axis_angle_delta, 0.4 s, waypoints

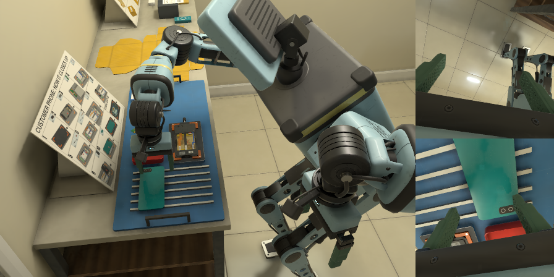R 543 -16 877, 1 0 -100, 98 -18 1, 80. L 279 426 1066, 0 0 -100, 0 -100 0, 110. Base. Camera 557 737 1662, -17 -72 -68, -96 27 -4

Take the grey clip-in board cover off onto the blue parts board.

right position: -8.8 -12.6 0.4; rotation: -0.21 0.97 -0.11 0.3
left position: 0.0 0.0 0.0; rotation: 0.97 0.00 0.24 0.1
base: 0.0 0.0 0.0
